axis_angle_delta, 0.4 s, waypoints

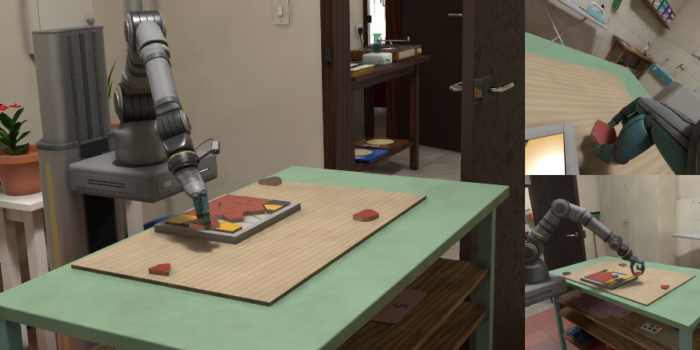R 494 -323 65, 15 14 -98, 65 -76 -1, 21, tips 13 15 104, 13 59 105, 6 38 54. Base. Camera 1461 -1657 552, -51 83 -23, 85 52 -4

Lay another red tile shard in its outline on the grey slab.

position: 3.2 7.4 0.4; rotation: -0.05 -0.01 -1.00 27.8; gripper: 0.6; thumb: 0.1 1.1 -0.2; index: 0.2 -1.1 -0.3; middle: 0.0 0.0 0.0
base: 0.0 0.0 0.0
